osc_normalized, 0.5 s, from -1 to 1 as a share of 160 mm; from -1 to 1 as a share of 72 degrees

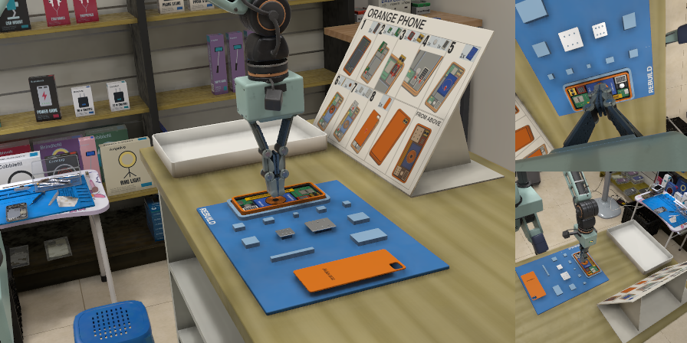R 530 155 48, 0 0 -100, -100 5 0, 0. Camera 150 -782 467, 33 87 -36, 93 -37 -7

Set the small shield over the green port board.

[-0.154, -0.497, 0.021, 0.000, 0.000, 0.000, 0.49]
